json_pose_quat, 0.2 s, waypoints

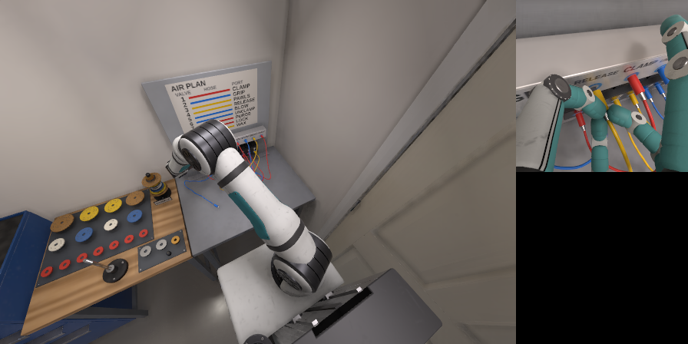R 760 119 201, 69 -48 -55, -73 -48 -49, 7, tips 0 -7 129, 89 -29 145, 9 9 133, -10 9 133, -89 -29 145. Base. Camera 11 153 880, 57 -29 -77, -45 -89 0
{"arm": {"position": [0.760, 0.119, 0.201], "rotation": [0.005, -0.718, 0.510, -0.474], "gripper": 0.007, "thumb": [0.000, -0.007, 0.129], "index": [0.089, -0.029, 0.145], "middle": [0.009, 0.009, 0.133], "ring": [-0.010, 0.009, 0.133], "little": [-0.089, -0.029, 0.145]}, "base": [0.000, 0.000, 0.000]}

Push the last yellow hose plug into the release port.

{"arm": {"position": [0.762, 0.120, 0.202], "rotation": [0.007, -0.718, 0.509, -0.475], "gripper": 0.000, "thumb": [0.000, -0.004, 0.127], "middle": [0.002, 0.003, 0.127], "ring": [-0.002, 0.003, 0.127], "little": [-0.090, -0.029, 0.144]}}
